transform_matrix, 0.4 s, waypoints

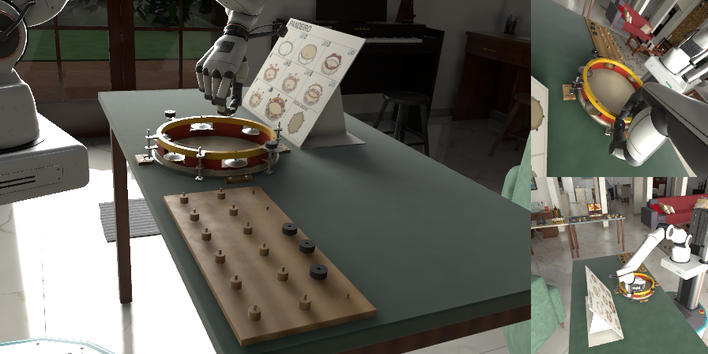R 637 105 56, 0 -1 -100, -87 -49 0, 8, tips 24 45 154, 25 85 157, 9 64 89, -14 60 80, -31 60 72. Base. Camera -146 -936 426, 61 69 -38, 76 -64 6
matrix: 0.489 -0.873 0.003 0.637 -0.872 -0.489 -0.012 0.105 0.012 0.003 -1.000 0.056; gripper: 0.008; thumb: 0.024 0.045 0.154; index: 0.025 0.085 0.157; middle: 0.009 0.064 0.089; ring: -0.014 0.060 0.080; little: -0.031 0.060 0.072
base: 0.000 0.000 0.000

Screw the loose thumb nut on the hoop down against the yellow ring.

matrix: -0.275 -0.961 -0.001 0.640 -0.961 0.275 -0.002 0.106 0.002 0.001 -1.000 0.056; gripper: 0.000; thumb: 0.025 0.053 0.151; index: 0.027 0.077 0.152; little: -0.031 0.060 0.073
